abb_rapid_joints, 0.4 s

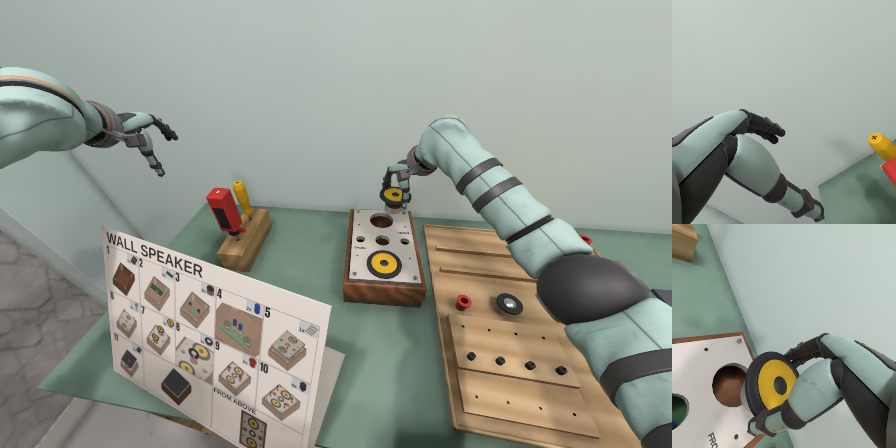R joints 87 24 -32 55 76 -87 31, 717 -49 169, 0 0 -100, 87 50 0, 74, tips 13 -2 104, 17 85 105, 3 84 105. L joints 77 99 -48 102 82 -63 65, 610 438 316, 37 7 -93, -91 -18 -38, 81, tips 13 8 104, 18 -86 105, 3 -87 105. Torso joints 163. Base. Head 9 29. Camera 208 16 522, 73 13 -67, 15 -99 -3
T_ROB_R: MoveAbsJ [86.9,23.8,-32.5,54.8,76.1,-87.2,31.2], vmax, fine, tool0;
T_ROB_R: g_MoveTo 73.6;
T_ROB_R: Set_thumb [13.4,-1.8,104.4];
T_ROB_R: Set_index [17.2,84.7,105.4];
T_ROB_R: Set_middle [3.2,84.2,105.1];
T_ROB_L: MoveAbsJ [77.0,99.4,-48.4,102.2,82.2,-63.0,65.2], vmax, fine, tool0;
T_ROB_L: g_MoveTo 80.6;
T_ROB_L: Set_thumb [12.9,8.3,103.8];
T_ROB_L: Set_index [18.0,-86.4,104.8];
T_ROB_L: Set_middle [3.4,-86.7,105.0];
Set_torso [162.7];
Set_base [0.0,0.0,0.0];
Set_head [8.7,28.6];

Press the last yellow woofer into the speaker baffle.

T_ROB_R: MoveAbsJ [87.0,20.2,-34.1,52.6,72.8,-83.8,31.8], vmax, fine, tool0;
T_ROB_R: g_MoveTo 59.1;
T_ROB_R: Set_thumb [13.2,18.8,105.0];
T_ROB_R: Set_index [18.2,72.6,108.4];
T_ROB_R: Set_middle [3.3,76.1,105.3];
T_ROB_L: MoveAbsJ [77.0,99.5,-48.4,102.3,82.2,-63.0,65.3], vmax, fine, tool0;
T_ROB_L: Set_thumb [13.0,8.3,103.7];
T_ROB_L: Set_index [17.9,-86.6,104.7];
T_ROB_L: Set_middle [3.5,-86.2,104.8];
